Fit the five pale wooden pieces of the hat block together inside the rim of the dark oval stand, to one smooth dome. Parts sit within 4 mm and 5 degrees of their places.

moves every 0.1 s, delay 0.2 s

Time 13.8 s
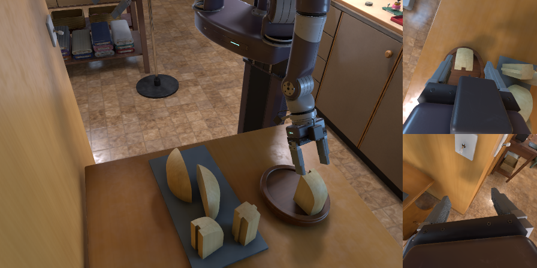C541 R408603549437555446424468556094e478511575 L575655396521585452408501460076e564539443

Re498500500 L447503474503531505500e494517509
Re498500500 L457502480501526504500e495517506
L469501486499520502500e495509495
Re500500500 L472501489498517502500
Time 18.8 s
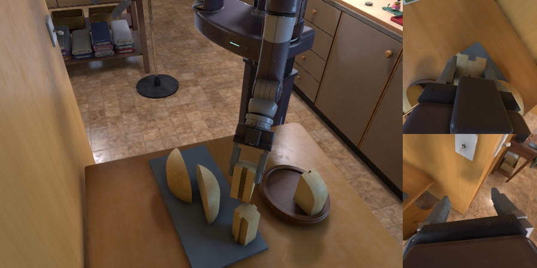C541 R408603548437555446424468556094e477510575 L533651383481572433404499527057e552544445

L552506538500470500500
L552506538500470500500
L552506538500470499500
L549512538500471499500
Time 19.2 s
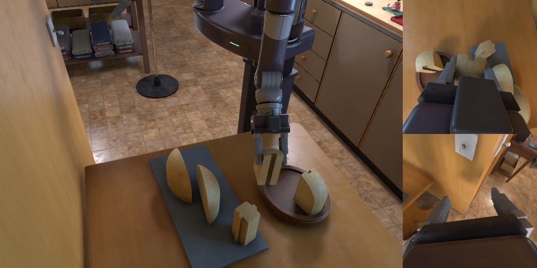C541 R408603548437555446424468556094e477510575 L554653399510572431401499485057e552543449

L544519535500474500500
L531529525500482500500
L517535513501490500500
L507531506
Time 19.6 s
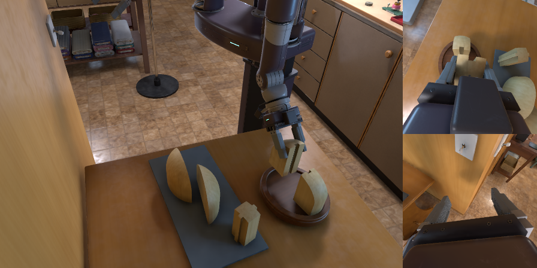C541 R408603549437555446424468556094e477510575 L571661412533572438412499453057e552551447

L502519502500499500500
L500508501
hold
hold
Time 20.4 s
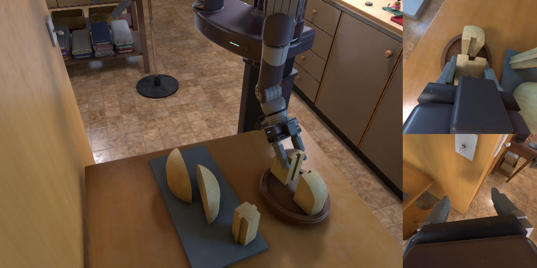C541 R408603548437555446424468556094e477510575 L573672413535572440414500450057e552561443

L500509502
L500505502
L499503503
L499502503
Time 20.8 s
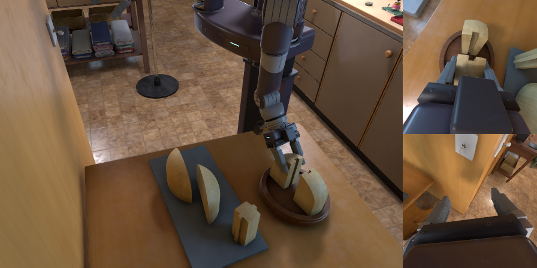C541 R408603548437555446424468556094e477510575 L573676414536572441414501449057e551565442

L499502503
hold
hold
hold
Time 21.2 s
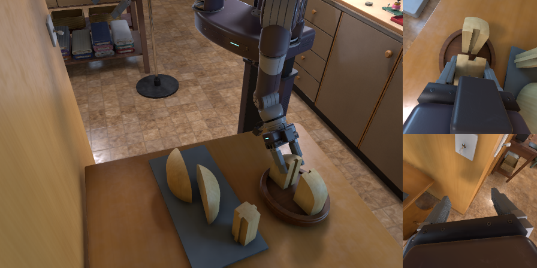C541 R408603548437555446424468556094e477510575 L573677414536572441414501449057e550566442

L500499501500500500500
hold
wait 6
L500499501500500500511
hold
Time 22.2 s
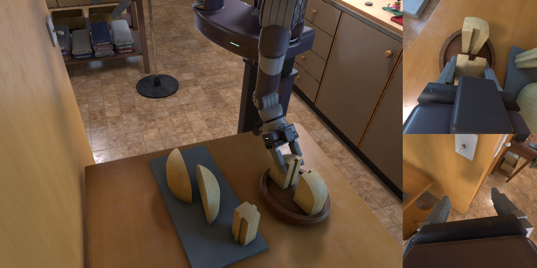C541 R408603548437555446424468556094e477510575 L573677414536572441414501449057e550567442

hold
hold
L501500500
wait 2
L500498501
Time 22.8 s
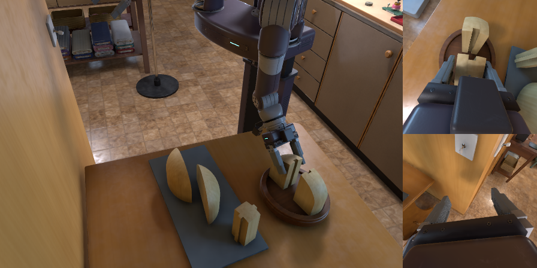C541 R408603548437555446424468556094e477510575 L573677414536572441414501449068e550567442

L498490505500500501500
L496480509
L493467513
L490458514501500501508
L482459512502501503500
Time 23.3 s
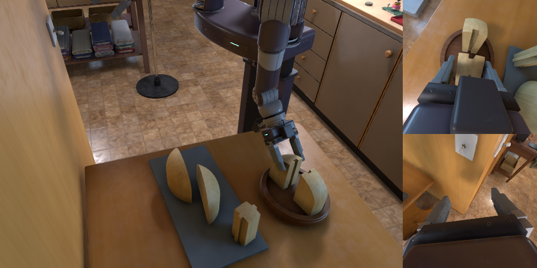C541 R408603548437555446424468556094e477511575 L571672416536572441414501449068e548559446

L473469506504502507500
L460491495506503512500
L448510485509505516500
L442519482511507517500
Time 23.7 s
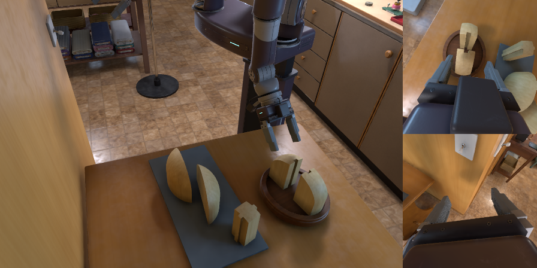C541 R408603549437555446424468556094e477511575 L564658420531575442413498450076e546545453

L440518483513508517500
L438515486514509516500
L438512488516511515500
L440508490519513511500
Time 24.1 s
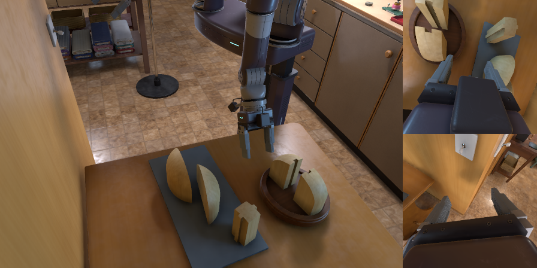C541 R408603548437555446424468556094e477510575 L538664413506589454411484457076e541545450

L444505491520513507500
L459501491516510503500
L478499493510507500500
L489497495506505499500
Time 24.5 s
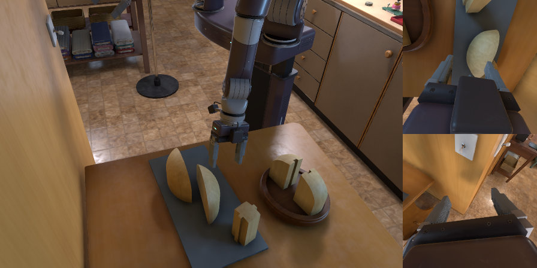C541 R408603549437555446424468556094e477510575 L517668410490596475408482466076e536547443

L492496496505504499500
L496498498504503497500
L498499498504503496500
L497499497504503496500
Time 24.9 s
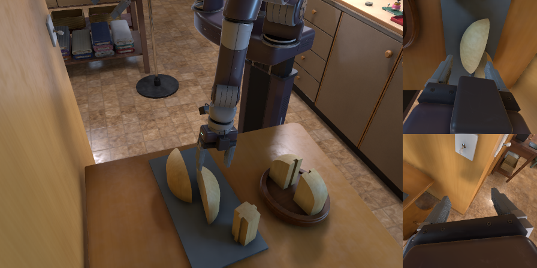C541 R408603548437555446424468556094e477510575 L510667407490599489405487472076e529545434

L496498497504503496500
L496498497504503496500
L496497497504503496500
L498496495505503495500
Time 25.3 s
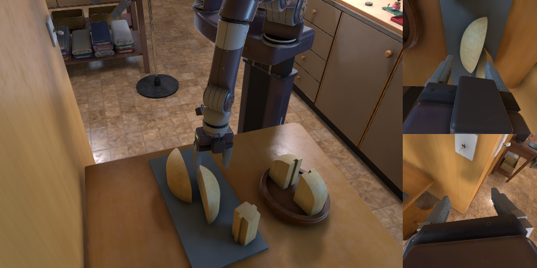C541 R408603548437555446424468556094e477510575 L508667406495600494403494475076e528546434

L500495494505503493500
L501496495
hold
hold
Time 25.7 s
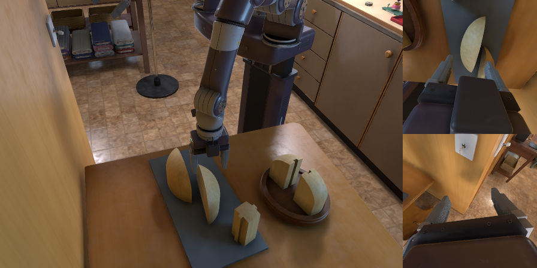C541 R408603548437555446424468556094e477510575 L507666404504600502402504480076e527549433

hold
L502508501500500499500
L503518501
L504529501499501499500
L504535501
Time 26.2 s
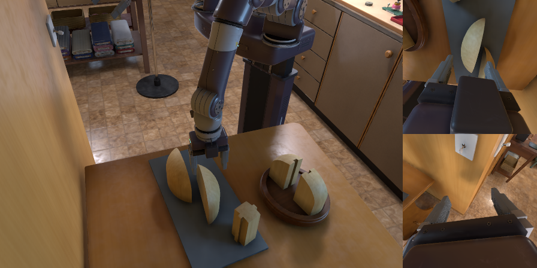C541 R408603549437555446424468556094e477510575 L508668404505600502402505480076e526552432

L503535501
L502531501
L502524500
L502519501
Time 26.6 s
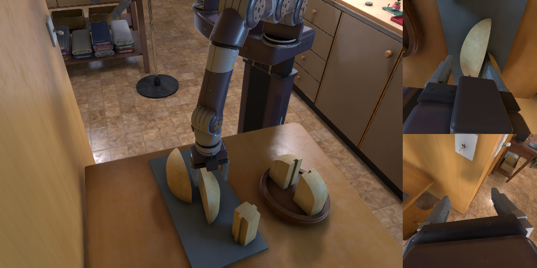C541 R408603548437555446424468556094e477510575 L509680404506600501402506480076e524561430

L501514501
L501510501
L501504500500500500500
hold
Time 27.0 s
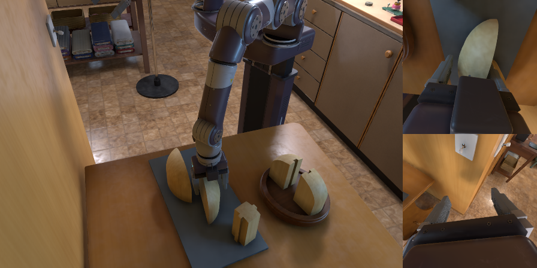C541 R408603548437555446424468556094e477510575 L509690404506600501402506480076e524570429

hold
L500499501500500500460
hold
hold
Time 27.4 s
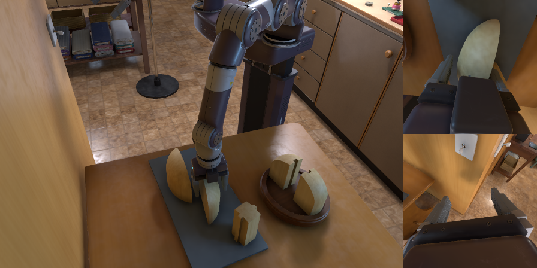C541 R408603548437555446424468556094e477510575 L509690404506600501402506480075e524570429

hold
hold
hold
L501488501
L501474501
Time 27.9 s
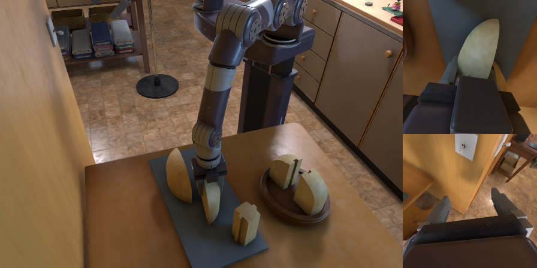C541 R408603548437555446424468556094e477510575 L509690404506600501402506480050e524570429

L503455500
L509444502500499500500
L524446504500497500500
L542456508500495500500
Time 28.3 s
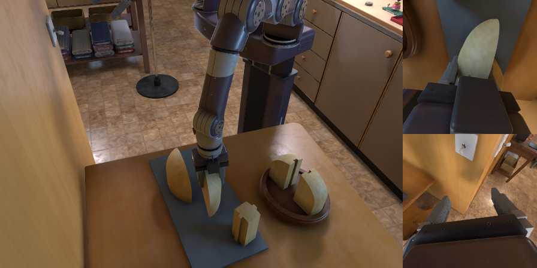C541 R408603548437555446424468556094e477510575 L510675404505600501402505480050e526556431

L555468509501494500500
L560475510501493500500
L562478510501493500500
L562478511500493499500
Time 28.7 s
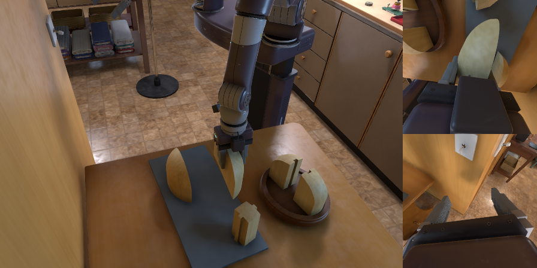C541 R408603548437555446424468556094e477510575 L530661407504600501404504472050e540539432

L562478511500493499500
L562478512500493499500
L563478512500493500500
L563478511500493499500
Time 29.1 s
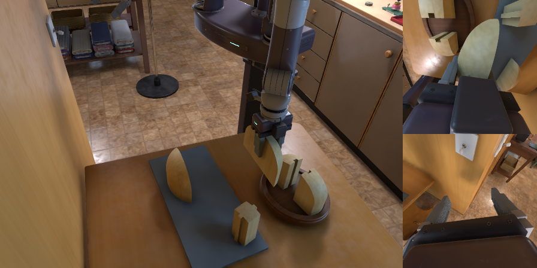C541 R408603548437555446424468556094e477510575 L555653411504600501407504463050e558530434

L563478511501493499500
L561480511501493499500
L556489510500493499500
L548503509500494499500
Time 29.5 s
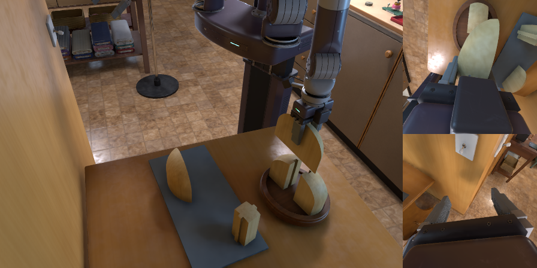C541 R408603548437555446424468556094e477511575 L581645415503600502411504454050e576523441

L531522506500496499500
L514537502
L503545500
L500546500
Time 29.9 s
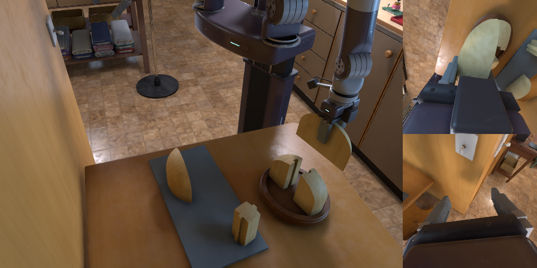C541 R408603549437555445424468556094e477511575 L594650418503600503414504449050e585525440

L499545501
L500541501
L500530501
L500517501
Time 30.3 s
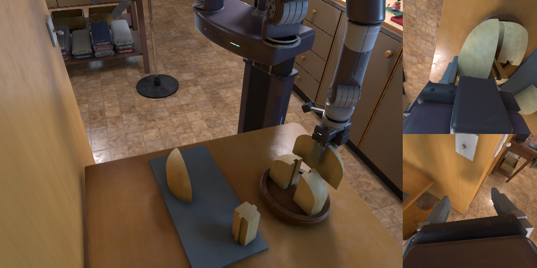C541 R408603548437555446424468556094e477510575 L594670418504600503414505449050e588542430

L499506501
hold
hold
L500498501500500501500
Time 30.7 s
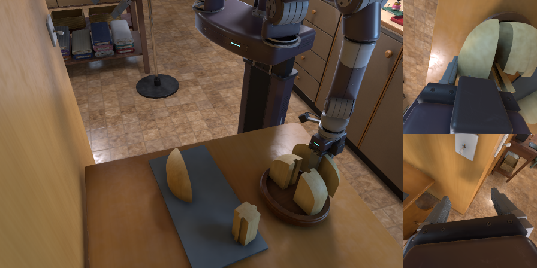C541 R408603548437555446424468556094e477510575 L594677418504600502414505449050e589551428

hold
hold
hold
L494500498
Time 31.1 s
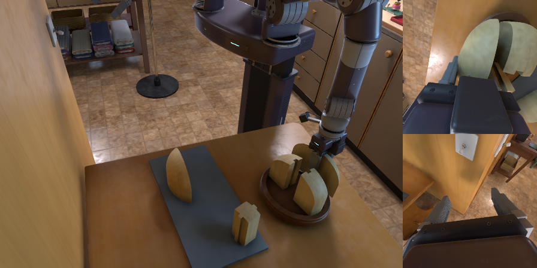C541 R408603548437555446424468556094e477510575 L594677418503600503414504449050e589551428

L488502495
L485504493500501499500
L485504493
L488504495
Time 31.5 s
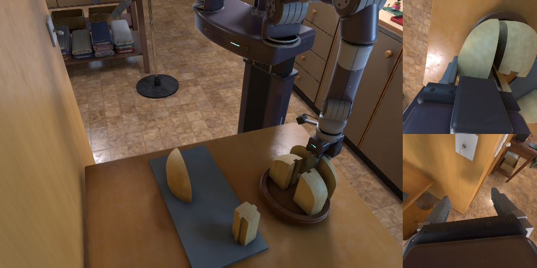C541 R408603548437555446424468556094e477510575 L590679416504600503414505449050e586552426

L493504498500500501500
L498505500
L500505500
L500505501
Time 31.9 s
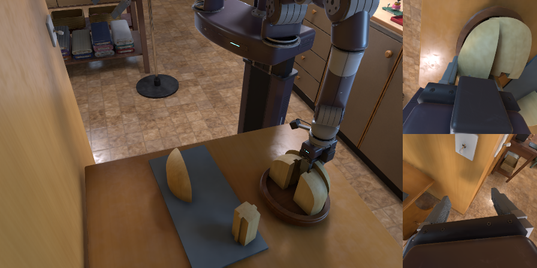C541 R408603548437555446424468556094e477510575 L587681414504600503414505449050e583555424

L499504501
L500503502
L500503501
hold
